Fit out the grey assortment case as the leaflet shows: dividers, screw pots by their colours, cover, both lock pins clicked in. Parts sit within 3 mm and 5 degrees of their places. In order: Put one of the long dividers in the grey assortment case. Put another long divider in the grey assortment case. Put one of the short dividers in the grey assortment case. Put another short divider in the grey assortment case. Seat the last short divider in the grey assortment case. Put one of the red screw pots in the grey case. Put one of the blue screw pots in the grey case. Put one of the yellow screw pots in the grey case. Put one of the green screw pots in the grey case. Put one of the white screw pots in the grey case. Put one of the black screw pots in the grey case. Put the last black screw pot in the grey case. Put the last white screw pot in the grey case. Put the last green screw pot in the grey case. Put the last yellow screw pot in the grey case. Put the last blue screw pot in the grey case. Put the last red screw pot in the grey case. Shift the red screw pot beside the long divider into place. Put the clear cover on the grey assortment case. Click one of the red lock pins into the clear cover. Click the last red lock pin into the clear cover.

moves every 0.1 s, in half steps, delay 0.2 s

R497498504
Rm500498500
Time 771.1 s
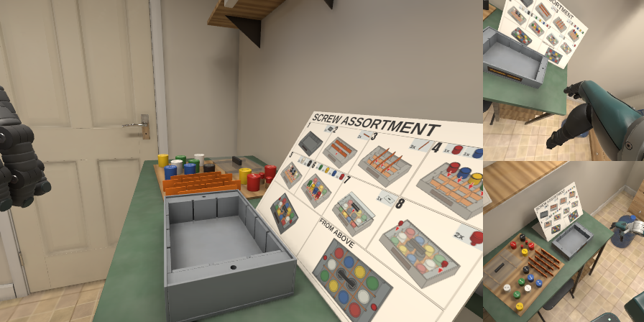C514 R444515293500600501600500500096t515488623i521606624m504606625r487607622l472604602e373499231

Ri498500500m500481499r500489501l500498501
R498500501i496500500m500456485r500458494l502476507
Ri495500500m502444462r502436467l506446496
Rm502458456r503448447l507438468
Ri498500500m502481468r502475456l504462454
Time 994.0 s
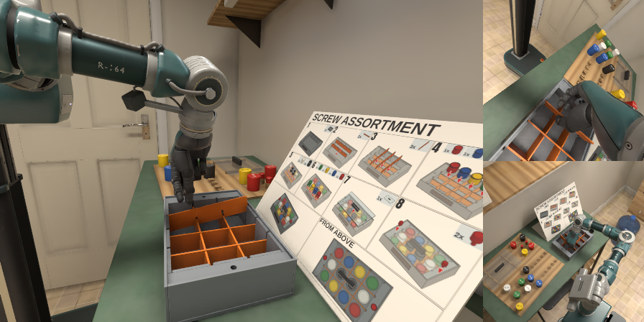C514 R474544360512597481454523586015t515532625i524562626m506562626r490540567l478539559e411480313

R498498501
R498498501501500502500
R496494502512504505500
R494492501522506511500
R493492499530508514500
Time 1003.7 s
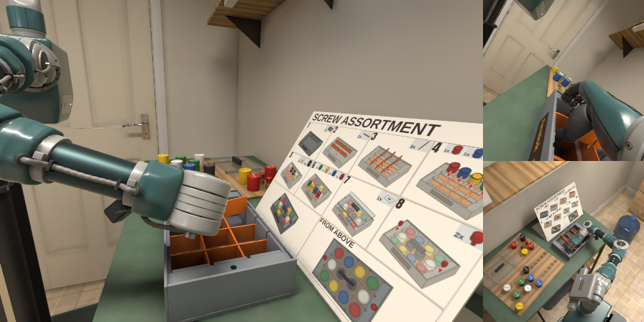C514 R468558366485583553473445579069t515502624i521585625m504587625r487583622l473585609e410502316

Rt501524499i500496500m500497501
Rt501525498i500495500m500496500
Rt501525499m500496501
R496496505t501518499i500496500m500497500
R498500501503500501500t500506500i500499500m500499500
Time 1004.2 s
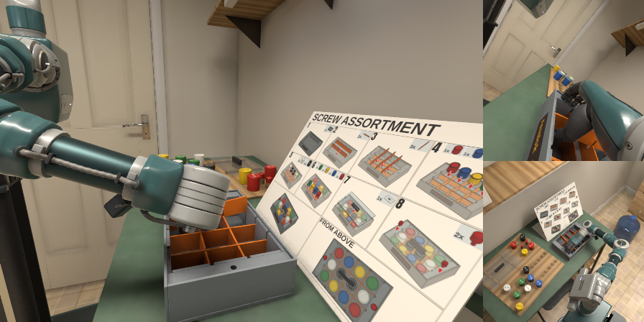C514 R469557365486584552473446580069t515502624i521585625m504587624r487583622l473585609e410501315

R498502496508500503500t500499500i500501500m500501500r500501500l500501500
R502498490511500504500
R503494485511500504500
R503488485
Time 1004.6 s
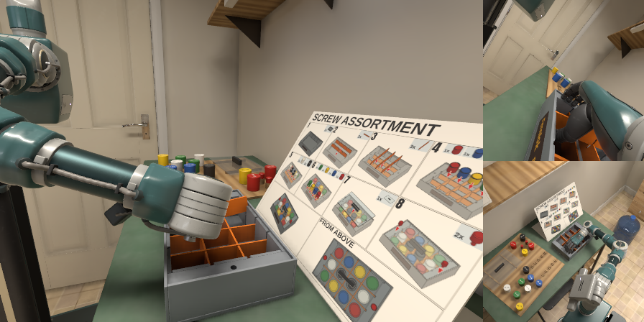C514 R469558365484581557474441577070t515502624i521586625m504588625r487584622l473586609e411506317

R499484489503500501500t500501500i500503500m500501500r500506500l500505500
R497486495t500503500
Rm500501501
Rl500501500
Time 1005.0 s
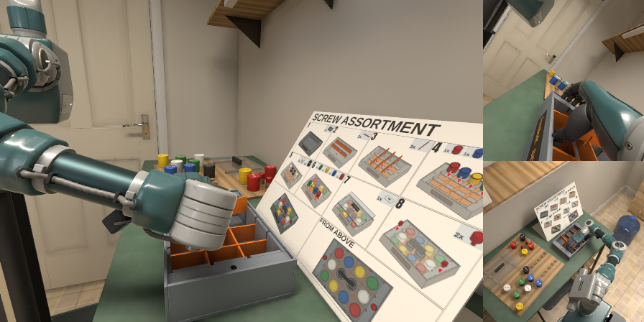C514 R469555362483578560475438574071t515502624i521588625m504589625r487588622l472590609e411507318

hold
R496494502
R498474501495500498500
R498452501487500496500e496458484
R500444500478500493500e490444480
R498452501473500491500e491444482
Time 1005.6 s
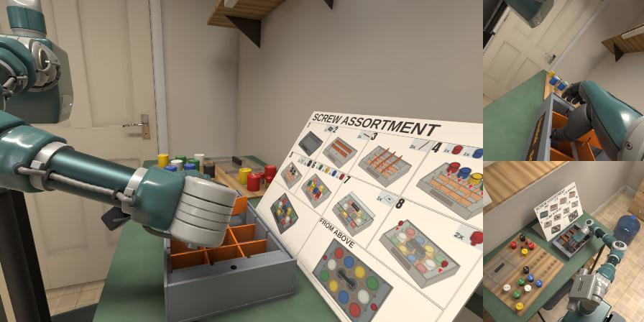C514 R470552362483580558475440576070t515504624i521589625m504589625r487590622l472591609e411502316

R499466503468500489500e491462487
R497478504464500487500e481492489
R496484502461500486500
R498484501464500487500
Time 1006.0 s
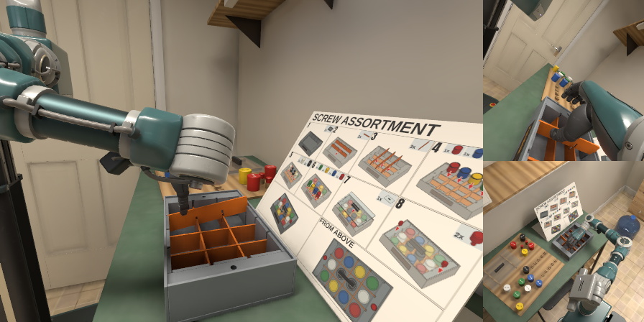C514 R471544361489591540471459586070t515504624i521589625m504589625r487590622l472591609e408494313

R501486502464494487500
R504492503466488486500
R504494503466484486500
R504496503469482487500
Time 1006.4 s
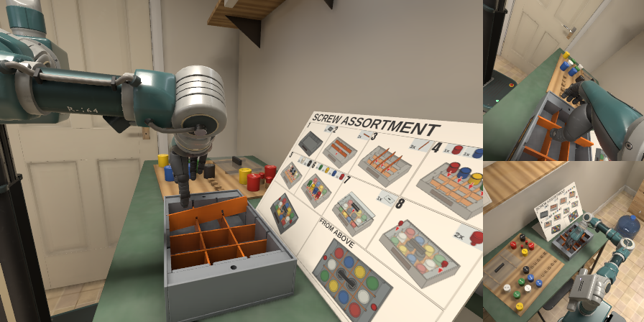C514 R472542360497599514467485593070t515504624i521589625m504589626r487590622l472591609e407492312

R503498501470482486500
R503500501475484486500
R501500502487490491500
R498498501
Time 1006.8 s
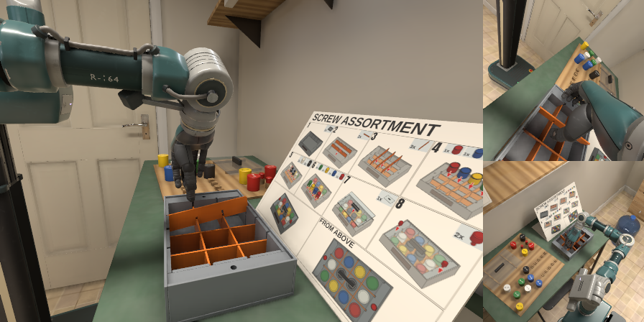C514 R473542360507599492456510589070t515504624i521589625m504589626r487590622l472591609e410486313

R496498500500498500500
hold
hold
Rt500498500i500503500m500501500r500499500
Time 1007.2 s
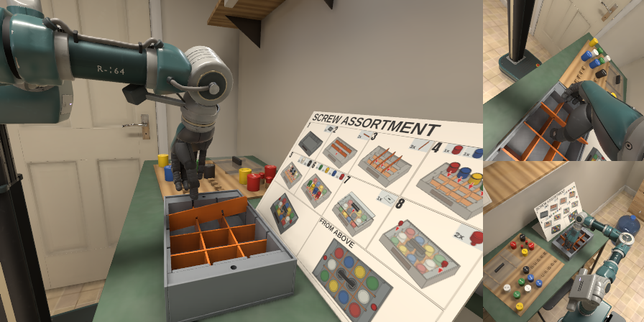C514 R474542359509599489453514587070t515504624i521589625m504589626r487590622l472591609e411485313

Rt500493500i501507500m501505500r500484496l501493502
Rt500488500i502513500m501511500r501459480l504467498
Rt500486499i502513499m502515500r502453455l507448477
Rm502512500r503470452l505458456
Ri501504499r502490469l503481457
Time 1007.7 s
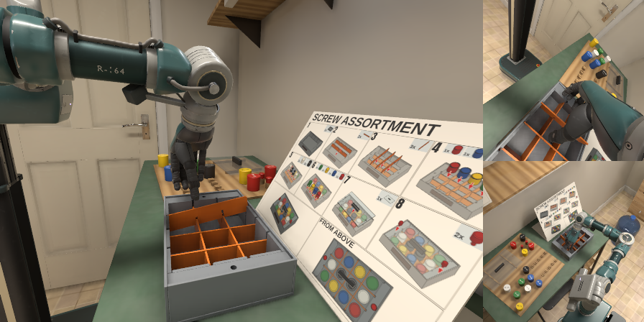C514 R474542360509599489453514587094t515492624i523602625m505600626r488550601l477557606e411485313

Rl500500475
Rr500500498
Rr500500498l500501496
Rt500507501i500497501m500498499r500500496l500500497
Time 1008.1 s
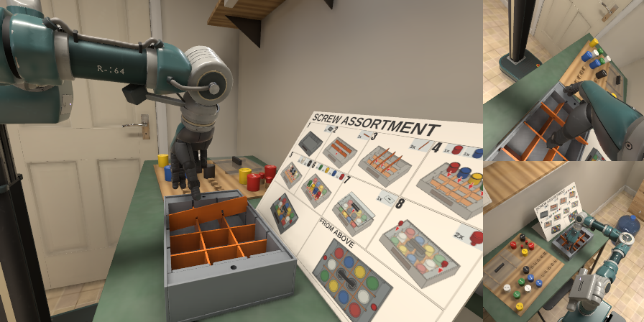C514 R474542360509599489453514587096t515488623i524606624m507606626r490540570l479539563e411485313

Rt500512501i500492501m500492499
Rt500515501i500489501m500489500
Rt500512500i500488500m500487500
Rt500512500i500489500m500487500
Rt500514500i500488500m500488500
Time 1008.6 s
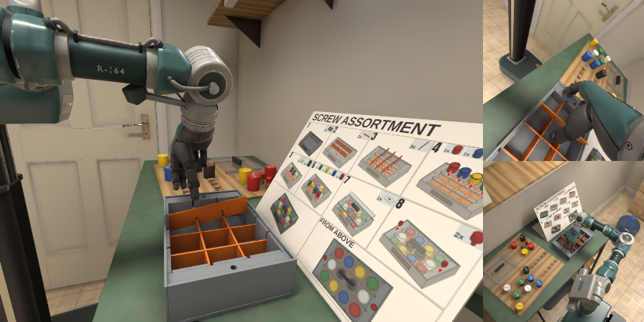C514 R474542360509599489453514587080t515502624i524596626m507597625r490540566l478539560e411485313

Rt500516500i500488500m500488500
Rt500513500i500488500m500488500
Rt500510500i500488500m500488500
Rt500509500i500488500m500488500
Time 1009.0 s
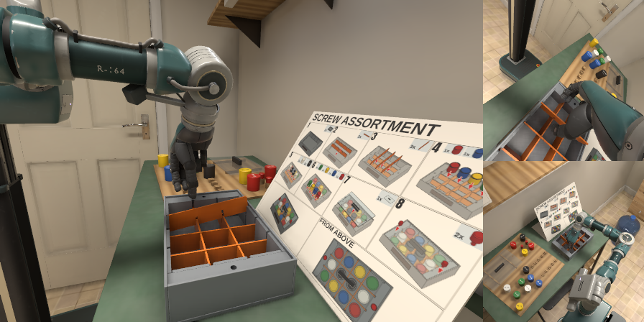C514 R474542360509599489453514587048t515518625i524581625m507581625r490540566l478539560e411485313

Rt500509500i500488500m500488500
Rt500502500i500494500m500495500
Rt501507498i499495499m500496499r500500499l500500499
Rt500501500i500497500m500498500r500501500l501500500
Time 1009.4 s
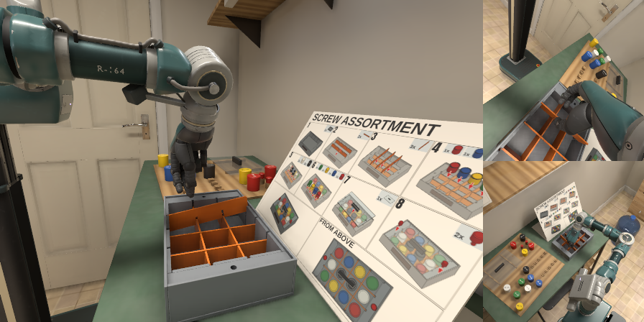C514 R474542360509599489453514587023t515529625i524567626m507567625r490540566l478539560e411485313

Rt500504499i500497499m500498499
Rt501513496i499492498m499493498r500500498l500500498
Rt500501500i500498500m500497500r500499500l500499500
Rt500506498i500497499m500497499r500500499l500500499
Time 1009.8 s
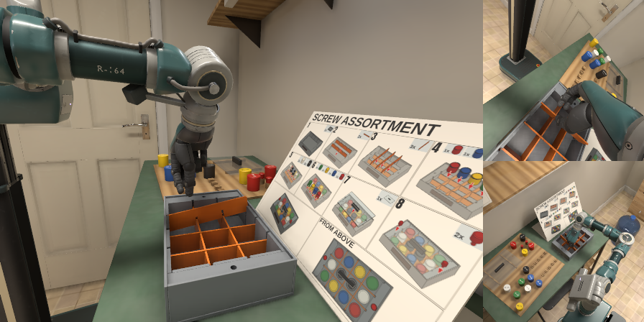C514 R474542360509599489453514587016t515532624i524562625m506564624r490541566l479539560e411485313

Rt499493503i501503502m500502502r500500501l500500501
Rt500501500i500499500m500499500
R496500502t501509498i499496499m500495499r500500498l500501498
R495510503494502501500t500497500i500501500m500500501r500500501l500500501
R492520502489504501500t499494502m500502501r500500501l500500501
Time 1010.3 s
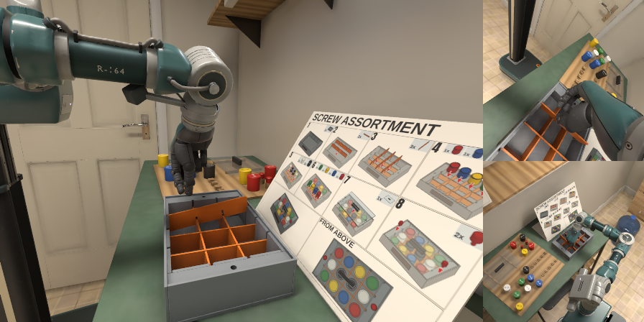C514 R474542360509599489453514587009t515536623i524560625m506561625r490540566l479539559e411485313

R492524502487506500500t499491502
R493522499487506502500
R494514501
hold
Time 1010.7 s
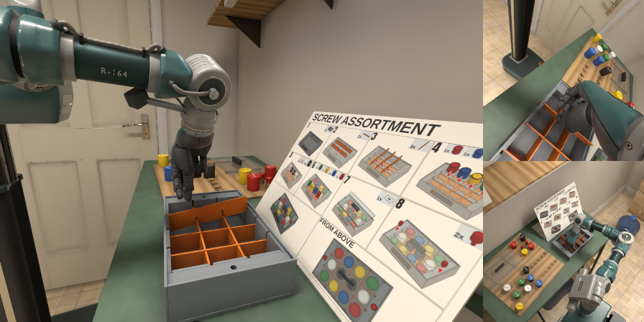C514 R473546359508598481455520587014t515533624i524561625m506561625r490540566l478539560e412482314

hold
hold
R497510499499498498500
R498522496
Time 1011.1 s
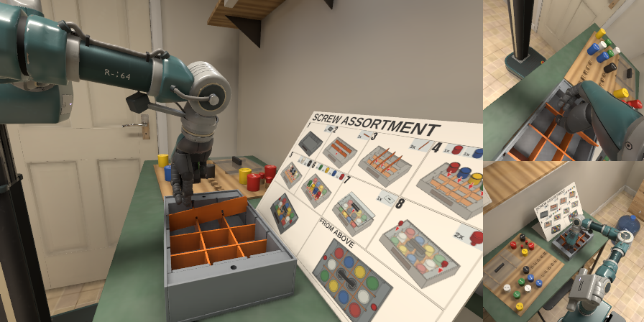C514 R473547359507598480456521587014t515532624i524561625m506561625r490540566l478539560e413482314

R497530495500498500500
R496530497502498499500
R497530499
R497530499
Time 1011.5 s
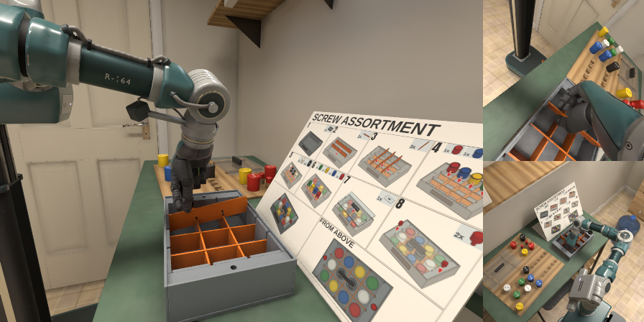C514 R473552359508598479455522587014t515532624i524561625m506561625r490540566l478539560e414480314

R496530502
R496530502
R496528502
R496528502
